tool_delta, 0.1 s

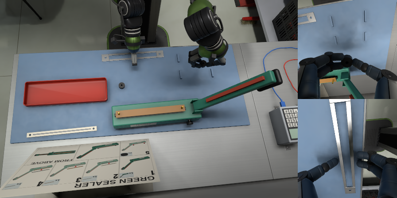R -13 883 496, 0 100 0, -12 0 99, 39, tips 0 -28 130, 12 27 131, -12 27 131. L 248 748 388, 0 100 0, 99 0 -14, 16, tips 0 18 129, 12 -15 129, -12 -14 130. Base. Camera 1756, 6 95 32, 100 -6 0

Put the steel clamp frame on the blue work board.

R500500486500500500501t500499500i500500500m500500500 L500500500500500500485t500493497i500508496m500506497 B500500500
